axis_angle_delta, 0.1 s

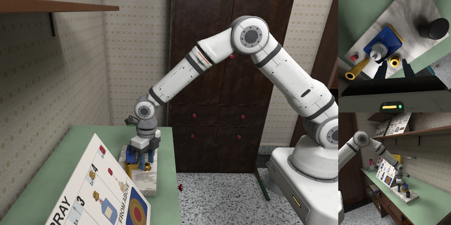R 643 -66 56, 0 1 -100, -58 -81 0, 42. Camera 608 629 573, -5 -91 -41, -100 4 4

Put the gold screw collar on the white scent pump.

position: 0.0 0.0 -0.8; rotation: -0.52 -0.85 -0.06 0.3
